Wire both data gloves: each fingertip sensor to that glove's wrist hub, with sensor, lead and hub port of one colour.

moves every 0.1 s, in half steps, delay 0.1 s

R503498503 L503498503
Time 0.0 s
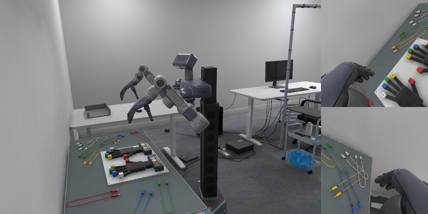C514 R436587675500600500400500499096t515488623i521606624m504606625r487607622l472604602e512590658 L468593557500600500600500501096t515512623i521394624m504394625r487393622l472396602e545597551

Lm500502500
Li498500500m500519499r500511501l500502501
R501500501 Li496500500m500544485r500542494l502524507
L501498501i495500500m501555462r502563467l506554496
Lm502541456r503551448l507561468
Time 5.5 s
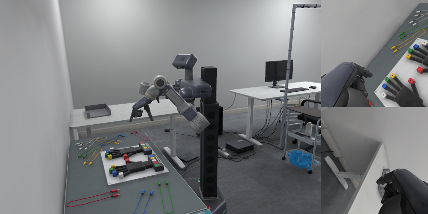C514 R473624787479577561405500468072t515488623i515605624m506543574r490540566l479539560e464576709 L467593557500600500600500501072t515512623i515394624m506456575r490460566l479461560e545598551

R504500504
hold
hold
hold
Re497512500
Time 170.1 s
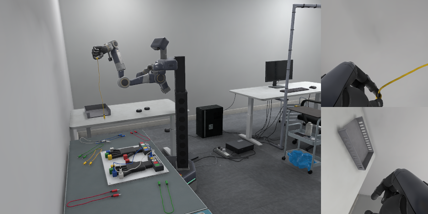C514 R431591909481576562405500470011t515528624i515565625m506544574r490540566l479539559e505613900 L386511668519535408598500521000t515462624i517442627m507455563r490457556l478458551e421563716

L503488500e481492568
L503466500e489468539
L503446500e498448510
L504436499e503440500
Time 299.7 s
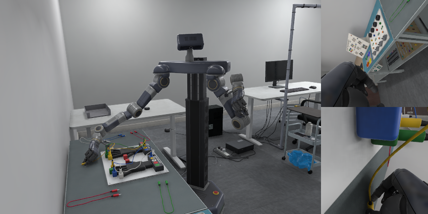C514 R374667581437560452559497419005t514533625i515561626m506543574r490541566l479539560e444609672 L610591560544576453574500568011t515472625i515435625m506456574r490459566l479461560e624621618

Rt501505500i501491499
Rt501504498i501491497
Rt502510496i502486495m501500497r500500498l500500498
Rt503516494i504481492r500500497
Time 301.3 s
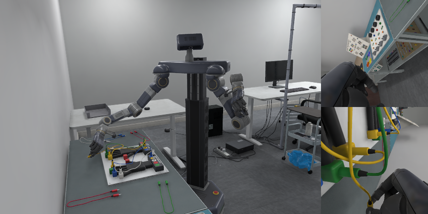C514 R386653581440572465548498412001t514535624i516556626m506544564r490542557l479541552e443612685 L609591560544576453574500568011t515472625i515435625m506456574r490459566l479461560e624621618

R567456494511524474500
R568460495510526472500
R568464495509526471500
R568468495509524471500
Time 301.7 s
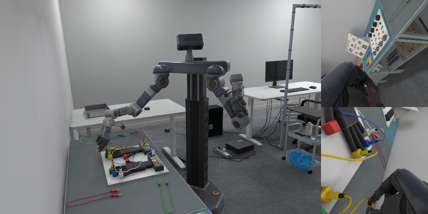C514 R399645580449584480534498406001t514534625i516556626m507545564r490542557l478541552e443612684 L609591560544576453574500568011t515472625i515435625m506456574r490459566l479461560e625621618

R568472495507524472500
R570474497506524471500
R570478497505524469500
R570480497503524470500
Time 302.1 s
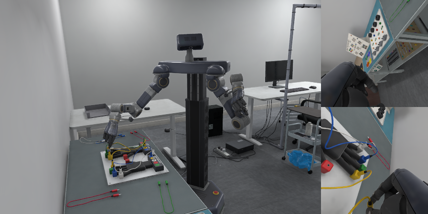C514 R415638579466594493516499401001t514534625i516556626m507545564r490542557l478541552e444612679 L609591560544576453574500568011t515472625i515435625m506456574r490459566l479461560e625621618

R570482497502524472500t502509497r500500501e508502485
R571484498502524472500
R569488500499524472500
R568490498497524470500
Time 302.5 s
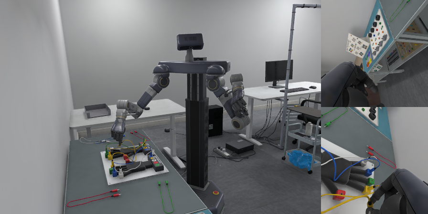C514 R434634578490599500495499400001t514534624i516556626m507545564r490542557l478541552e446613675 L609591560544576453574500568011t515472625i515435625m506456574r490459566l479461560e624621618

R568490498496524471500
R568492501494524473500
R568496501493524471500
R566498502493524471500
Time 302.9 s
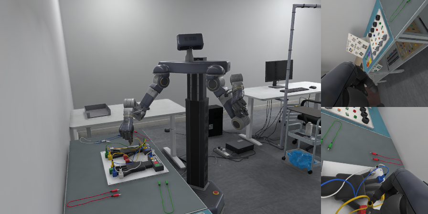C514 R450632577511599497476499403001t514534624i516556626m507545564r490542557l478541552e452617674 L609591560544576453574500568011t515472625i515435625m506456574r490459566l479461560e624621618

R566500502492524473500
R566504502490524474500e539528516
R566508502487522474500e544530522
R565510504486522475500e552534526
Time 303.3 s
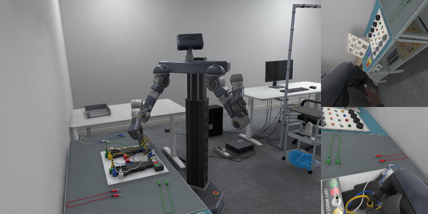C514 R463632577528595488460500408001t514534624i516556626m507545564r490542557l478541552e460623676 L609591560544576453574500568011t515472625i515435625m506456574r490459566l479461560e624621618

R563514505486524475500e561534532
R561520505484524476500
R552534504484522479500
R544550504487518482500
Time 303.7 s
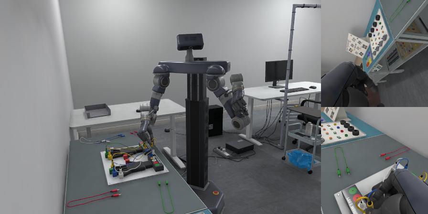C514 R480635576543585469442500418001t514534624i516556626m507545564r490542557l478541552e474631683 L609591560544576453574500568011t515472625i515435625m506456574r490459566l479461560e625621618

R527552503493510490500
R508548503497504497500
R499530501
R497510503
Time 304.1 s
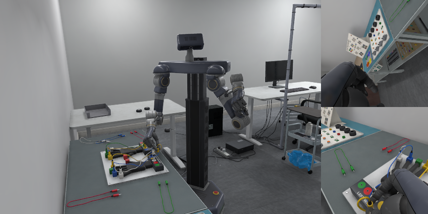C514 R486646576547579460435500424001t514534624i516556626m507545564r490542557l478541552e486634691 L610591560544576453574500568011t515472625i515435625m506456574r490459566l479461560e625621618

hold
R500498503
hold
R497504503499500501500
R491510502498500504500
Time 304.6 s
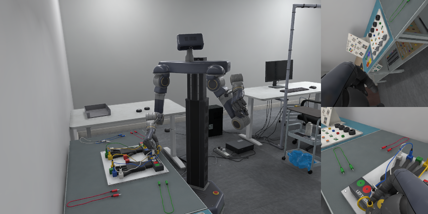C514 R486648576547579460435500424001t514534624i516556626m507545564r490542557l478541552e486634691 L609591560544576453574500568011t515472625i515435625m506456574r490459566l479461560e624621618

R486510499498500504500
R479504495
R473502494
R473500494
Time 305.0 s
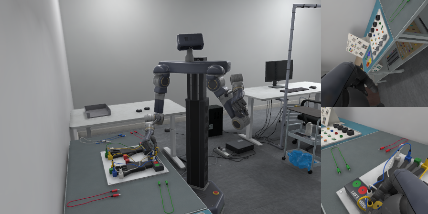C514 R482649575545580460435498424001t515534624i516556626m507545564r490542557l478541552e486634691 L610591560544576453574500568011t515472625i515435625m506456574r490459566l479461560e624621618

R473498494
R473498494
R472498493
R475498493
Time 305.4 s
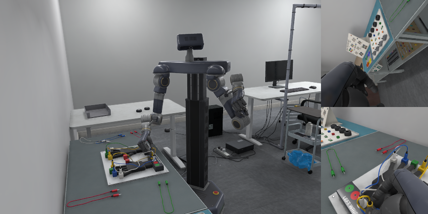C514 R477649573545580459435498424001t515534624i516556626m507545564r490542557l478541552e483633689 L609591560544576453574500568011t515472625i515435625m506456574r490459566l479461560e624621618

R475498493
R473498494t501510497i502489496
R471498494t500512497i502488496r500501499
R473498494t500514496i502486495m500500499
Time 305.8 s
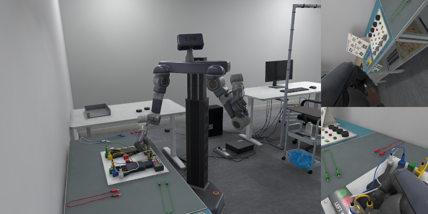C514 R471649571545580459435497424002t516534624i516555626m507545564r490542557l478541552e479633687 L610591560544576453574500568011t515472625i515435625m506456574r490459566l479461560e625621618

R492498500t500510498i501491497l500501499
R514494506t500509498
R530496513m500500501l501500500
R537498515
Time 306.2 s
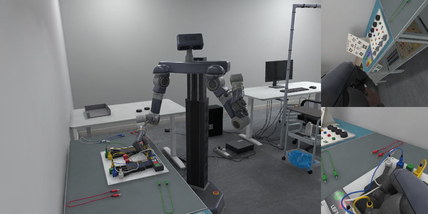C514 R471649571545580459435498424001t515534625i516555626m507545563r490543557l478542551e478632687 L609591559544576453574500568011t515472625i515435625m506456574r490459566l479461560e624621618

R535498515
R526498511t501510497i502489497l500500501
R515498508i502490497
hold
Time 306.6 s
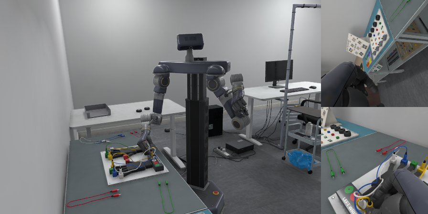C514 R477649574545580459435497424001t514534625i516556626m507545564r490543557l478541552e482633689 L609591560544576453574500568011t515472625i515435625m506456574r490459566l479461560e624621618

hold
Ri501489496
hold
R501498501501500499500
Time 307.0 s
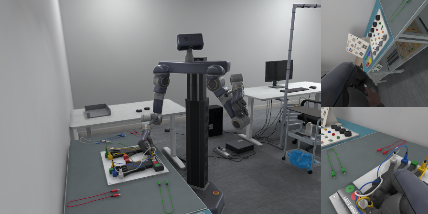C514 R478649574545580459435498424001t514534625i516556626m507545564r490543557l478541552e483634689 L609591559544576453574500568011t515472625i515435625m506456574r490459566l479461560e624621618

hold
R499500501503500500500
R499500501503500500500
hold
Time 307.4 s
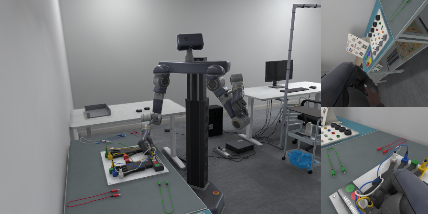C514 R478649574545580461436499424001t514534625i516556626m507545564r490543557l478541552e482633689 L609591560544576453574500568011t515472625i515435625m506456574r490459566l479461560e624621618

hold
R500504503t502511497i502488496
R501508501t502513496i503486495m500500499
R501510501l500500499
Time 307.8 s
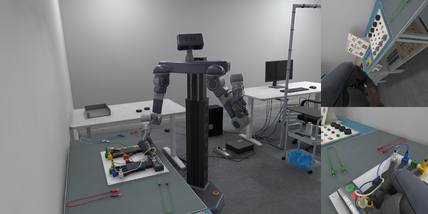C514 R478649574545580461436500424001t514534625i516556626m507545564r490543557l478541552e482633688 L609591560544576453574500568011t515472625i515435625m506456574r490459566l479461560e624621618

R500512503503500500500r500500499
R499512501m500500499
R499512501t501515495i501484494
R500510503t501517494i501482493
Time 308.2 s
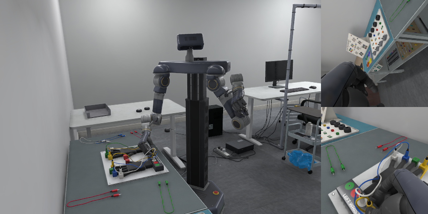C514 R478651574545581462436500424001t515534625i518555626m507545563r490543556l478541551e482633688 L610591560544576453574500568011t515472625i515435625m506456574r490459566l479461560e624621618

Rt501519493i502480492
R500502503t502522492i504478490
R500498503t502524491i504475489
R499496501497500500500t503526490i501473487
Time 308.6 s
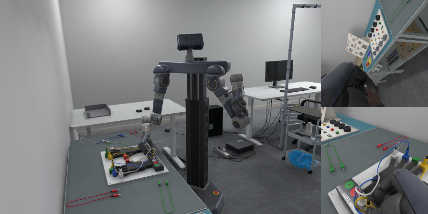C514 R478652574545581462436501424000t515535624i519555626m507545563r490543556l478541551e482633688 L609591560544576453574500568011t515472625i515435625m506456574r490459566l479461560e624621618

hold
hold
R499506501500500500500t505530487i506470485
R497512503t506536482i507464479
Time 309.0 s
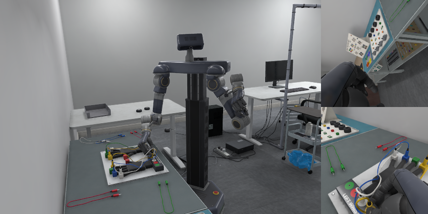C514 R478652574545580462435500424000t514535625i516555626m507545563r490543556l478541551e482633689 L609591560544576453574500568011t515472625i515435625m506456574r490459566l479461560e625621618

R497518503503500500500t506537482i508463479
R500524503t506537481i508463478
R500524503
R501524504
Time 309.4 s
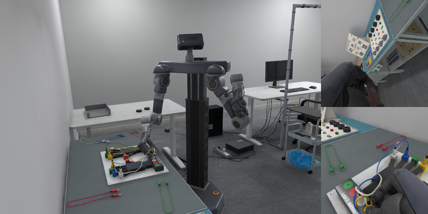C514 R477653574545581462435500424000t515536624i516554626m507545563r490543556l478541551e482633689 L610591560544576453574500568011t515472625i515435625m506456574r490459566l479461560e624621618

R503522503
R501522501
R501518501
R501512501e493500501
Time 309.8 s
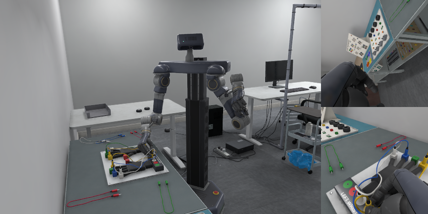C514 R477653574545580461435500424000t517536624i516554626m507545563r490543556l478541551e483633689 L610591560544576453574500568011t515472625i515435625m506456574r490459566l479461560e624621618

R503504500500498500500
R503500500
R503498500
hold
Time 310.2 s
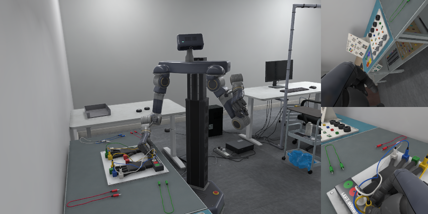C514 R477653574545581462436500423000t516536624i516554626m507545563r490543556l478541551e482633689 L609591559544576453574500568011t515472625i515435625m506456574r490459566l479461560e625621617

hold
R500502503
R501504504500500500500
R501510504503500500500
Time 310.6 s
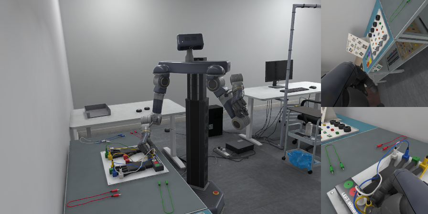C514 R477653574545581462436500423000t515536624i516554626m507545563r490543556l478541551e482633689 L609591560544576453574500568011t515472625i515435625m506456574r490459566l479461560e625621617

R501518504
R501522504
R501524504
R501524504504500499500
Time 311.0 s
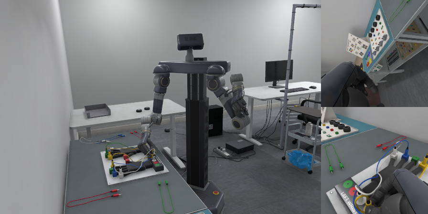C514 R477653574545581461435499424000t517536624i516554626m507545563r490543556l478541551e482633689 L610591560544576453574500568011t515472625i515435625m506456574r490459566l479461560e625621618

R503522503
R506516500
R506508497500498500500t499534484i507468482
R507498496t498532485i506471483
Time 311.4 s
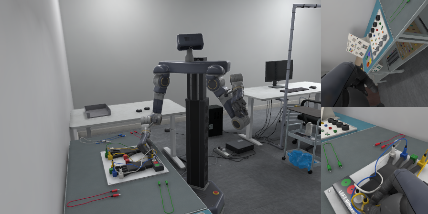C514 R476654575545581462435501424000t521537624i517549625m507545563r490543556l478541551e482633689 L609591560544576453574500568011t515472625i515435625m506456574r490459566l479461560e624621618

R509492495496498498500t498533484i506471482
R507492493t499534483i507469481
Rt500535482i507468480
hold
hold
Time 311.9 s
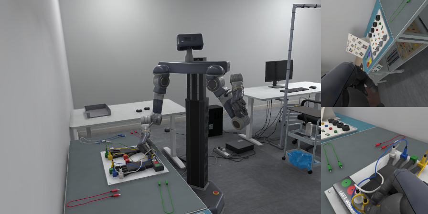C514 R476654575544581462435500424000t520538624i517549625m507545563r490543556l478541551e482634689 L609591560544576453574500568011t515472625i515435625m506456574r490459566l479461560e625621617

R503496497499500499500t499532484i506472483m500500501r500500501l500500501
R500498500500500500500t497518493i502487493m500499505r500498503l501498502
R499498501t495500499i499506500m500499506r500498505l501499504
Rt494494500i497513501m500498508r500498508l501499505
Rt491495500i493514501m500499507l500499504
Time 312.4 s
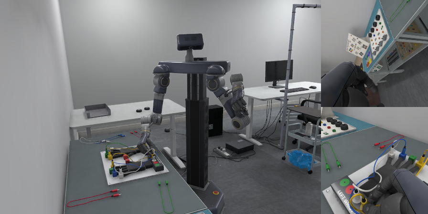C514 R476654575543582463434500425000t523536624i522550625m507544567r490541559l478540553e483634689 L609591560544576453574500568011t515472625i515435625m506456574r490459566l479461560e625621617

R501498501t493495500i496512500r500500504l500500502
R504490502503498503500t494496500i498504500r500500502l500500502
R509480498505498509500t495496500i500499500
R510476496505500509500
